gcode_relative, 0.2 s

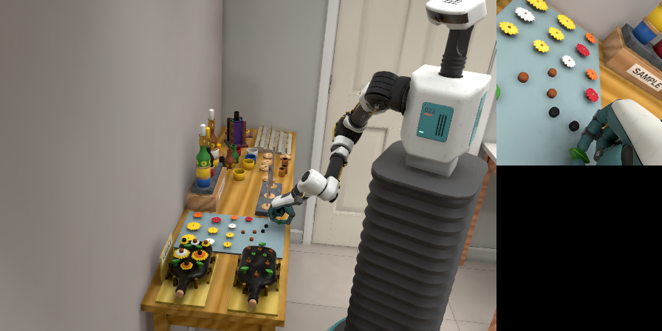R 157 -441 22, 0 0 -100, 18 -98 0, 2, tips 18 34 106, 18 58 108, 7 45 64, -9 40 57, -21 41 51. Base. Camera 1440 233 977, -75 -48 -45, -55 83 4

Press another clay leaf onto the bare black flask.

G91 G1 X19.7 Y7.0 Z9.7 A0.0 B0.1 C8.6 S0.0
M100 (ring) -1.1 1.7 -0.7
M100 (little) -0.4 0.9 -0.6
